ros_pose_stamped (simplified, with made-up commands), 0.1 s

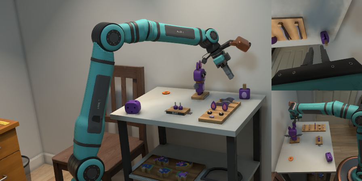R 608 -587 134, -1 -48 -88, 100 -1 0, 23. Camera -1239 -808 642, 89 36 -28, 35 -93 -10
pose: {position: {x: 0.6080, y: -0.5873, z: 0.1337}, orientation: {x: 0.688, y: 0.682, z: -0.178, w: 0.174}}
gripper: {position: 0.0230}

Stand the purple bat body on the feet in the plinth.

pose: {position: {x: 0.6431, y: -0.6163, z: 0.1172}, orientation: {x: 0.689, y: 0.677, z: -0.184, w: 0.180}}
